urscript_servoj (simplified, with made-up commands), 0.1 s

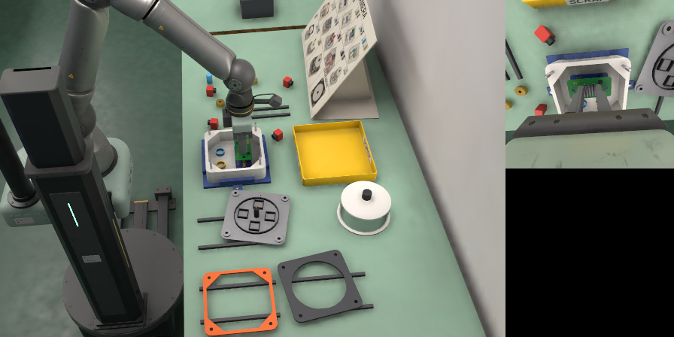R joints 76 17 -27 115 9 50 -18, -31 -427 862, -1 0 -100, -100 -1 1, 21. Torso joints 383. Base. Camera -1079 -398 1912, 67 -3 -74, -8 -100 -3
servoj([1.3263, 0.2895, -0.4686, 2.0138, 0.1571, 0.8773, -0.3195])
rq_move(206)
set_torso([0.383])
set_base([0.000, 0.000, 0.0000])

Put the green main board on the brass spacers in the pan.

servoj([1.3274, 0.2974, -0.4664, 2.0229, 0.1631, 0.8618, -0.3236])
rq_move(255)
